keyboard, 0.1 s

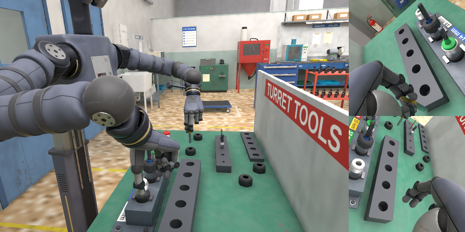R -54 265 414, 0 100 0, 51 0 86, 60, tips 15 9 125, 23 84 126, 6 84 126, -10 40 66, -21 39 60. L 51 319 867, 1 100 -1, 11 1 99, 0, tips 15 -39 124, 24 -55 125, 6 -51 125, -10 -42 56, -22 -41 51. Base. Camera 494, -1 29 96, 100 4 0

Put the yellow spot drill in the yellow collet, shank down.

L> a23 r7 w3 e2
